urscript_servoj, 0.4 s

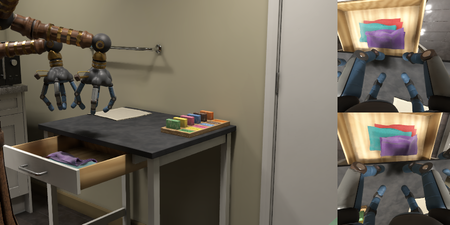R joints -83 67 121 121 -46 -87 -94, 454 -56 959, -1 21 -98, 71 69 14, 75, tips 0 -48 179, 47 0 179, 0 47 179, -48 0 179. L joints 76 45 -119 124 47 -87 13, 427 139 944, -4 -21 -98, -72 69 -12, 75, tips 0 47 179, 48 0 179, 0 -48 179, -47 0 179. Torso joints 562. Base. Camera -778 -1557 1327, 74 64 -20, 66 -75 0
servoj([-1.4572, 1.1699, 2.1126, 2.1104, -0.8014, -1.5236, -1.6408]) # right
rq_move(156) # right
set_thumb([0.000, -0.048, 0.179]) # right
set_index([0.047, 0.000, 0.179]) # right
set_middle([0.000, 0.047, 0.179]) # right
set_ring([-0.048, 0.000, 0.179]) # right
servoj([1.3308, 0.7897, -2.0784, 2.1598, 0.8186, -1.5212, 0.2200]) # left
rq_move(157) # left
set_thumb([0.000, 0.047, 0.179]) # left
set_index([0.048, 0.000, 0.179]) # left
set_middle([0.000, -0.048, 0.179]) # left
set_ring([-0.047, 0.000, 0.179]) # left
set_torso([0.562])
set_base([0.000, 0.000, 0.0000])

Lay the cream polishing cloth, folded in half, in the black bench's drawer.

servoj([-1.4065, 1.2229, 2.0001, 1.9936, -0.9055, -1.4873, -1.5342]) # right
rq_move(150) # right
set_thumb([0.000, -0.051, 0.179]) # right
set_index([0.050, 0.000, 0.179]) # right
set_middle([0.000, 0.050, 0.179]) # right
set_ring([-0.051, 0.000, 0.179]) # right
servoj([1.2571, 0.8246, -1.8997, 2.0926, 0.9178, -1.5497, 0.1383]) # left
rq_move(150) # left
set_thumb([0.000, 0.050, 0.179]) # left
set_index([0.051, 0.000, 0.179]) # left
set_middle([0.000, -0.051, 0.179]) # left
set_ring([-0.050, 0.000, 0.179]) # left
set_base([0.000, 0.000, 0.0003])
